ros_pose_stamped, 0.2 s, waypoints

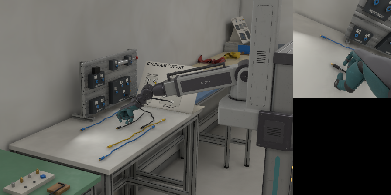R 661 174 27, 6 27 -96, 98 -21 1, 11, tips 18 27 104, 17 69 105, 6 36 87, -9 31 79, -18 32 70. Base. Camera -485 2124 809, 44 -86 -27, -89 -46 0
pose: {position: {x: 0.6612, y: 0.1737, z: 0.0268}, orientation: {x: -0.769, y: -0.624, z: -0.110, w: 0.085}}
gripper: {position: 0.0110}
thumb: {thumb_x: 0.0176, thumb_y: 0.0265, thumb_z: 0.1043}
index: {index_x: 0.0174, index_y: 0.0687, index_z: 0.1048}
middle: {middle_x: 0.0063, middle_y: 0.0363, middle_z: 0.0868}
ring: {ring_x: -0.0087, ring_y: 0.0315, ring_z: 0.0786}
little: {little_x: -0.0180, little_y: 0.0323, little_z: 0.0703}
base: {forward: 0.0000, left: 0.0000, turn_left: 0.000}

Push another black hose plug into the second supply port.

pose: {position: {x: 0.6759, y: 0.1815, z: 0.0117}, orientation: {x: -0.770, y: -0.622, z: -0.112, w: 0.084}}
gripper: {position: 0.0108}
thumb: {thumb_x: 0.0173, thumb_y: 0.0260, thumb_z: 0.1047}
index: {index_x: 0.0174, index_y: 0.0684, index_z: 0.1048}
middle: {middle_x: 0.0060, middle_y: 0.0363, middle_z: 0.0863}
ring: {ring_x: -0.0087, ring_y: 0.0312, ring_z: 0.0780}
little: {little_x: -0.0177, little_y: 0.0325, little_z: 0.0706}
